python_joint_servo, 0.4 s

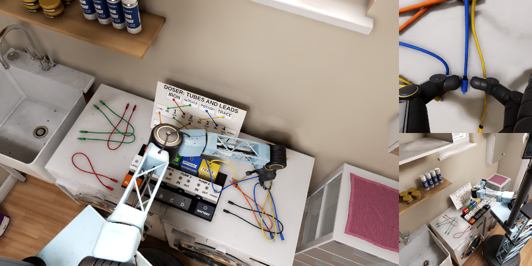R joints -31 105 -77 81 -72 -77 69, 803 -97 9, 5 7 -100, 55 83 9, 16, tips 0 -21 158, 30 123 159, 0 18 160, -30 124 157. Torso joints 765. Base. Camera 169 -161 1401, 39 28 -88, 64 -76 5
arm.servo_j([-0.547, 1.835, -1.339, 1.416, -1.252, -1.336, 1.209])
arm.gripper.move(0.016)
arm.move_thumb(0.000, -0.021, 0.158)
arm.move_index(0.030, 0.123, 0.159)
arm.move_middle(0.000, 0.018, 0.160)
arm.move_ring(-0.030, 0.124, 0.157)
torso.move(0.765)
base.move(0.000, 0.000, 0.000)

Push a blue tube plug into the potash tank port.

arm.servo_j([-0.537, 1.840, -1.336, 1.398, -1.251, -1.327, 1.215])
arm.move_index(0.030, 0.126, 0.156)
arm.move_ring(-0.030, 0.125, 0.157)
